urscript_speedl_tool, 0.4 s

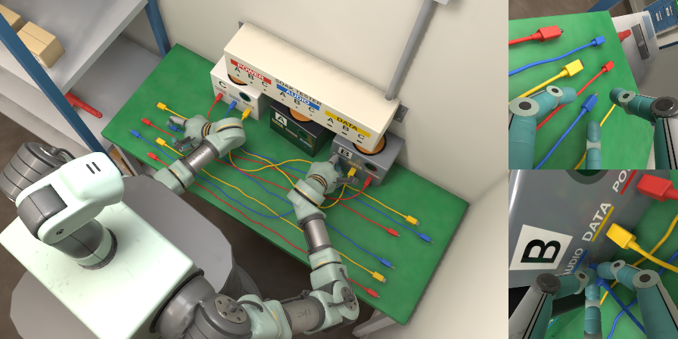R 184 1316 549, 41 65 64, -35 76 -55, 3, tips 0 -4 144, 13 6 145, -9 5 146. L -282 1328 676, -74 58 36, -52 -82 25, 45, tips 0 30 146, 26 -15 147, -27 -15 147. Base. Camera 1372, -3 93 38, 100 3 0

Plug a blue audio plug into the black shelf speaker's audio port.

speedl(in_tool([0.001, -0.008, 0.005, 0.00, 0.00, 0.00]), a=5) # right
rq_move(238) # right
set_thumb([0.000, 0.000, 0.000]) # right
set_index([0.000, 0.000, 0.000]) # right
set_middle([0.000, 0.000, 0.000]) # right
speedl(in_tool([0.000, 0.000, 0.000, 0.00, 0.00, 0.00]), a=5) # left
rq_move(175) # left
set_thumb([0.000, 0.000, 0.000]) # left
set_index([0.000, 0.000, 0.000]) # left
set_middle([0.000, 0.000, 0.000]) # left
set_base([0.000, 0.000, 0.000])
